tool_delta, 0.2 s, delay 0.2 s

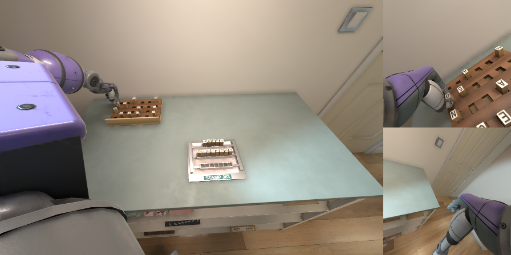R 434 209 -23, 0 100 0, 72 0 69, 96, tips 15 -12 123, 21 106 124, 4 106 125, -13 107 122. L -376 475 604, 0 100 0, 6 0 -100, 2, tips 16 -35 124, 16 -60 125, 7 -43 71, -10 -40 63. Base. Head 46 47. Camera 526, 0 74 68, 100 0 0

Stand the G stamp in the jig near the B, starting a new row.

R500500500 L504505454500500503498t500492498i501508498m500500496r500500497 B500500500 E500500
